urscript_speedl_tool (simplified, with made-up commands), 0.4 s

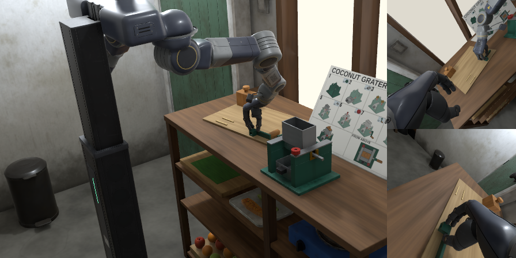R 155 822 1759, 3 100 -1, -62 2 78, 22, tips 15 23 125, 24 58 126, 6 61 126, -10 40 66, -21 40 59. L -150 562 1889, 1 100 0, -96 1 -29, 33, tips 15 -23 124, 23 -71 126, 7 -71 126, -10 -41 66, -21 -39 60. Base. Camera 870, -4 42 91, 99 10 0

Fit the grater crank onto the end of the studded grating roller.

right: speedl(in_tool([-0.001, 0.001, 0.001, 0.00, 0.00, 0.00]), a=5)
right: rq_move(255)
right: set_thumb([0.004, 0.039, -0.015])
right: set_index([-0.004, -0.021, -0.010])
right: set_middle([-0.001, -0.019, -0.009])
right: set_ring([0.000, 0.000, -0.007])
right: set_little([0.000, 0.000, -0.006])
left: speedl(in_tool([-0.002, -0.001, 0.001, 0.00, 0.00, 0.00]), a=5)
left: rq_move(168)
left: set_thumb([0.000, 0.000, 0.000])
left: set_index([0.000, 0.000, 0.000])
left: set_middle([0.000, 0.000, 0.000])
left: set_ring([0.000, 0.000, 0.000])
left: set_little([0.000, 0.000, 0.000])
set_base([0.000, 0.000, 0.000])
